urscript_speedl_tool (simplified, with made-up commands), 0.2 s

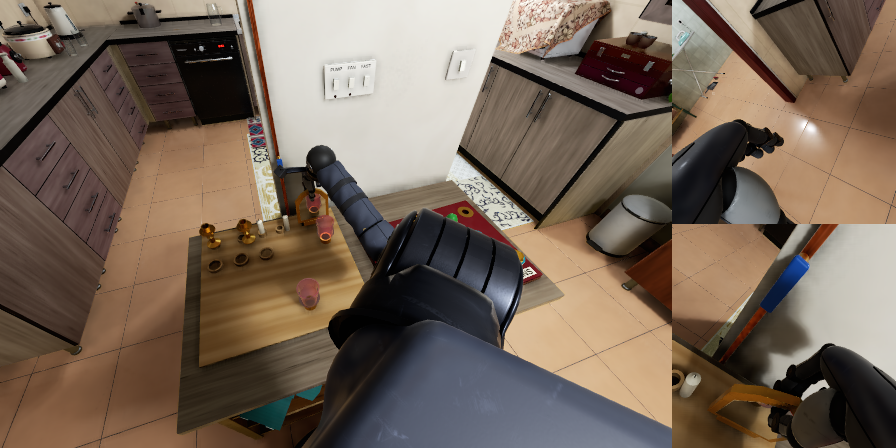R -80 574 659, 0 100 0, -28 0 96, 5, tips 15 36 125, 24 55 126, 6 56 125, -10 40 62, -21 40 56. L -469 429 -212, 0 100 0, 96 0 -29, 96, tips 15 12 123, 21 -106 124, 4 -106 125, -13 -107 122, -28 -104 102. Base. Head -61 47. Camera 726, 0 73 68, 100 0 0

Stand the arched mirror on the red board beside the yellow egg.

right: speedl(in_tool([-0.092, -0.030, -0.123, -0.07, -0.02, 0.00]), a=5)
right: rq_move(255)
right: set_thumb([0.000, 0.000, 0.000])
right: set_index([0.000, 0.000, 0.000])
right: set_middle([0.000, 0.000, 0.000])
right: set_ring([0.000, 0.000, -0.008])
right: set_little([-0.004, 0.000, -0.004])
left: speedl(in_tool([0.000, 0.000, 0.000, 0.00, 0.00, 0.00]), a=5)
left: rq_move(0)
left: set_thumb([0.000, 0.000, 0.000])
left: set_index([0.000, 0.000, 0.000])
left: set_middle([0.000, 0.000, 0.000])
left: set_ring([0.000, 0.000, 0.000])
left: set_little([0.000, 0.000, 0.000])
set_base([0.000, 0.000, 0.00])
set_head([0.00, 0.00])
